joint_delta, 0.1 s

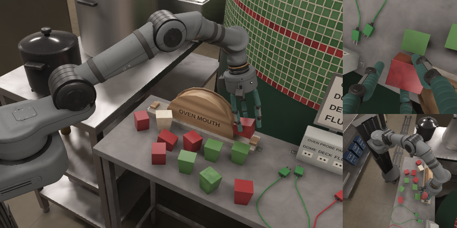R joints -8 13 58 56 -37 65 -104, 753 -104 134, 17 -28 -94, -99 -4 -16, 57. Torso joints 935. Base. Camera 95 -693 819, 40 68 -62, 87 -49 3

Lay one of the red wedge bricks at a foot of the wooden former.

R529447598348486561482489 B500500500
